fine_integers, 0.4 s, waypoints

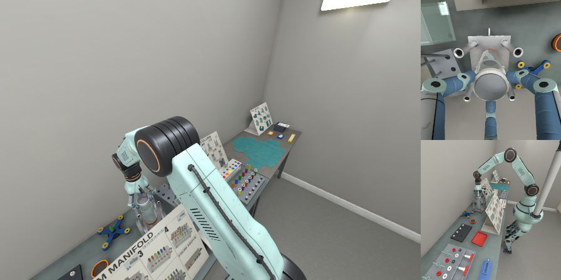R 552 48 205, 0 1 -100, 56 83 1, 53, tips 0 -35 147, 30 18 146, -29 17 146. Base. Camera 30 143 804, 57 -63 -53, -74 -67 0
55196,4764,20485,-9212,-30022,-113,5330,0,-3529,14657,3033,1766,14624,-2917,1659,14617,0,0,0

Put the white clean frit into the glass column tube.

55190,4619,19385,-9227,-30037,-63,3835,0,-2701,14406,1960,1058,14251,-2014,1127,14317,-1,9,0
